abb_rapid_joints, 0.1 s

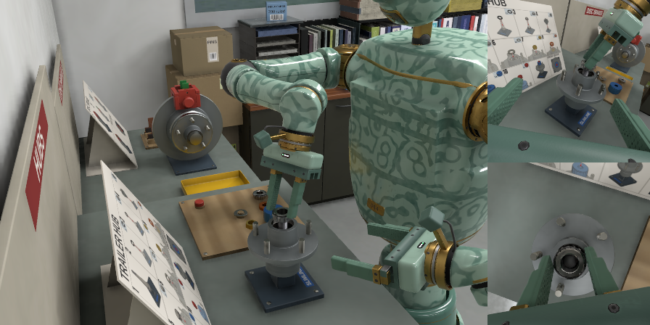R joints 99 9 -86 103 107 -105 -75, 447 58 184, 31 13 -94, 39 -92 0, 40. L joints 2 42 18 119 -90 80 -77, 417 253 203, 39 -90 -18, -92 -40 0, 110. Torso joints 333. Base. Camera 862 765 664, -39 -82 -42, -90 44 -4
T_ROB_R: MoveAbsJ [98.5,8.6,-86.5,103.4,106.7,-105.2,-74.8], vmax, fine, tool0;
T_ROB_R: g_MoveTo 40.3;
T_ROB_L: MoveAbsJ [1.6,42.4,17.8,119.2,-89.6,80.2,-77.4], vmax, fine, tool0;
T_ROB_L: g_MoveTo 110.0;
Set_torso [333.1];
Set_base [0.0,0.0,0.0];

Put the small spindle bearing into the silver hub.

T_ROB_R: MoveAbsJ [97.4,8.5,-87.0,103.3,105.1,-104.6,-75.1], vmax, fine, tool0;
T_ROB_R: g_MoveTo 35.5;
